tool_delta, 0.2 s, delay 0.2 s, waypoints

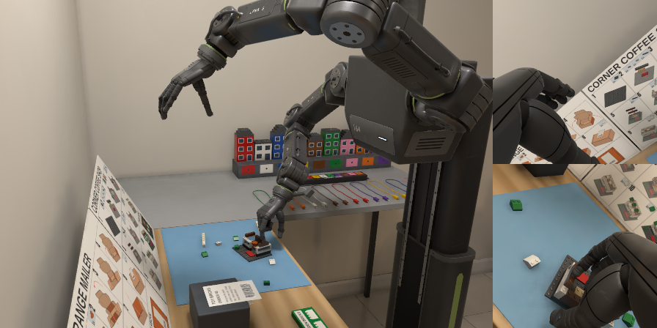R 82 558 1128, 6 99 -11, -85 -1 -53, 27, tips 12 12 105, 12 67 105, 6 37 62, -9 33 56, -18 33 50. L -126 162 920, 0 100 0, 96 0 27, 81, tips 13 10 103, 18 -89 104, 3 -90 105, -11 -90 102, -24 -88 86. Base. Camera 1412, 0 29 96, 100 -1 0

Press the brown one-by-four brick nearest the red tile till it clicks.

R499501495503499501501t500500500i500500501m500500499r500500500l501500499 L501498501500500500500 B500500500
